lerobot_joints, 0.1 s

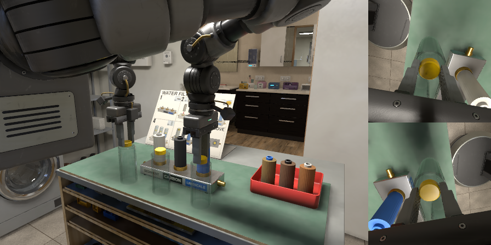R joints 105 22 -114 120 -67 3 85, 438 -155 154, 0 1 -100, -98 -19 0, 33. L joints 104 15 -111 129 -69 0 123, 382 119 153, 0 0 -100, 98 19 0, 33. Torso joints 802. Base. Camera -55 -561 402, 71 67 -23, 69 -73 -1
{"right_j1.pos": 104.9, "right_j2.pos": 21.7, "right_j3.pos": -114.2, "right_j4.pos": 120.5, "right_j5.pos": -66.8, "right_j6.pos": 2.8, "right_j7.pos": 85.5, "right_grip.pos": 30, "left_j1.pos": 103.5, "left_j2.pos": 14.9, "left_j3.pos": -110.6, "left_j4.pos": 129.4, "left_j5.pos": -68.8, "left_j6.pos": -0.2, "left_j7.pos": 122.9, "left_grip.pos": 30, "t1.pos": 802.1, "forward.pos": 0.0, "left.pos": 0.0, "turn_left.pos": 0.0}

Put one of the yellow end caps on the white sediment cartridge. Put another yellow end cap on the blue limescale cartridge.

{"right_j1.pos": 109.0, "right_j2.pos": 20.8, "right_j3.pos": -113.1, "right_j4.pos": 119.0, "right_j5.pos": -67.2, "right_j6.pos": 7.9, "right_j7.pos": 85.3, "right_grip.pos": 21, "left_j1.pos": 107.9, "left_j2.pos": 15.7, "left_j3.pos": -109.0, "left_j4.pos": 128.0, "left_j5.pos": -68.7, "left_j6.pos": 5.3, "left_j7.pos": 121.3, "left_grip.pos": 22, "t1.pos": 803.1, "forward.pos": 0.0, "left.pos": 0.0, "turn_left.pos": 0.0}
